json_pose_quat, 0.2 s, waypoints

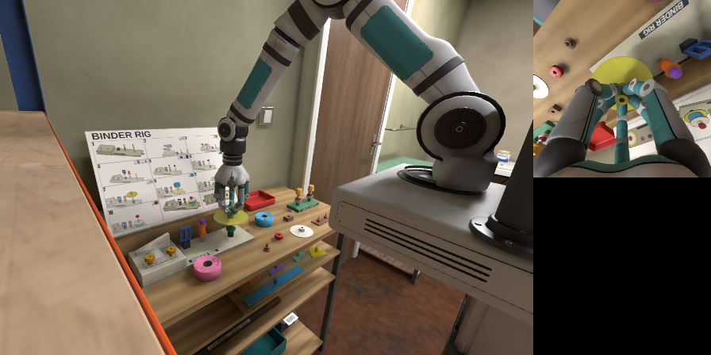R 548 143 113, 0 0 -100, 100 -1 0, 17, tips 0 -16 146, 15 -5 146, 10 13 146, -10 13 146, -15 -5 146. Base. Camera -32 563 458, 68 -66 -31, -68 -73 7
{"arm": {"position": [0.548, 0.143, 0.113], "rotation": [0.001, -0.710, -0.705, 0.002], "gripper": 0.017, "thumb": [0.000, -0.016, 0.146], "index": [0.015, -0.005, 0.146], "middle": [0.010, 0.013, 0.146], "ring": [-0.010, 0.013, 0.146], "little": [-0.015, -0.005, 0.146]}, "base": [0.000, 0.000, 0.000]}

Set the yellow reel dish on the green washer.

{"arm": {"position": [0.548, 0.142, 0.085], "rotation": [0.001, -0.710, -0.705, 0.001], "gripper": 0.002, "thumb": [0.000, -0.005, 0.141], "index": [0.001, -0.001, 0.138], "middle": [0.000, 0.002, 0.138], "ring": [0.000, 0.000, 0.137], "little": [-0.001, 0.000, 0.137]}}
